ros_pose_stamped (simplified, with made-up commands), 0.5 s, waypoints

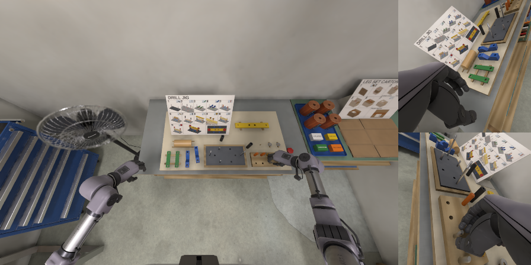R 397 -469 67, 0 0 -100, 64 77 0, 16, tips 15 31 124, 22 61 125, 5 62 125, -11 40 66, -27 38 59. L 310 320 187, 0 0 -100, -82 57 0, 39, tips 15 -20 125, 23 -74 125, 5 -75 125, -13 -75 122, -34 -75 110. Base. Head 0 66. Camera 220 0 928, 41 0 -91, 0 -100 0
right_pose: {position: {x: 0.3970, y: -0.4692, z: 0.0672}, orientation: {x: 0.341, y: 0.940, z: 0.001, w: 0.000}}
right_gripper: {position: 0.0158}
right_thumb: {thumb_x: 0.0151, thumb_y: 0.0307, thumb_z: 0.1240}
right_index: {index_x: 0.0217, index_y: 0.0607, index_z: 0.1248}
right_middle: {middle_x: 0.0050, middle_y: 0.0622, middle_z: 0.1251}
right_ring: {ring_x: -0.0113, ring_y: 0.0399, ring_z: 0.0658}
right_little: {little_x: -0.0271, little_y: 0.0379, little_z: 0.0594}
left_pose: {position: {x: 0.3100, y: 0.3202, z: 0.1872}, orientation: {x: -0.462, y: 0.887, z: -0.001, w: 0.001}}
left_gripper: {position: 0.0395}
left_thumb: {thumb_x: 0.0153, thumb_y: -0.0197, thumb_z: 0.1247}
left_index: {index_x: 0.0229, index_y: -0.0738, index_z: 0.1254}
left_middle: {middle_x: 0.0050, middle_y: -0.0746, middle_z: 0.1252}
left_ring: {ring_x: -0.0132, ring_y: -0.0746, ring_z: 0.1218}
left_little: {little_x: -0.0339, little_y: -0.0751, little_z: 0.1095}
base: {forward: 0.0000, left: 0.0000, turn_left: 0.000}
head: {pan: 0.000, tilt: 1.149}

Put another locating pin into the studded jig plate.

right_pose: {position: {x: 0.3966, y: -0.4701, z: 0.0647}, orientation: {x: 0.341, y: 0.940, z: 0.000, w: 0.001}}
right_gripper: {position: 0.0034}
right_thumb: {thumb_x: 0.0151, thumb_y: 0.0362, thumb_z: 0.1240}
right_index: {index_x: 0.0214, index_y: 0.0542, index_z: 0.1249}
right_middle: {middle_x: 0.0050, middle_y: 0.0528, middle_z: 0.1251}
right_ring: {ring_x: -0.0114, ring_y: 0.0399, ring_z: 0.0659}
right_little: {little_x: -0.0271, little_y: 0.0378, little_z: 0.0595}
left_pose: {position: {x: 0.3100, y: 0.3201, z: 0.1872}, orientation: {x: -0.462, y: 0.887, z: -0.001, w: 0.001}}
left_gripper: {position: 0.0398}
left_thumb: {thumb_x: 0.0153, thumb_y: -0.0187, thumb_z: 0.1245}
left_index: {index_x: 0.0230, index_y: -0.0740, index_z: 0.1255}
left_middle: {middle_x: 0.0050, middle_y: -0.0736, middle_z: 0.1247}
left_ring: {ring_x: -0.0134, ring_y: -0.0743, ring_z: 0.1217}
left_little: {little_x: -0.0341, little_y: -0.0749, little_z: 0.1095}
base: {forward: 0.0000, left: -0.0004, turn_left: 0.000}
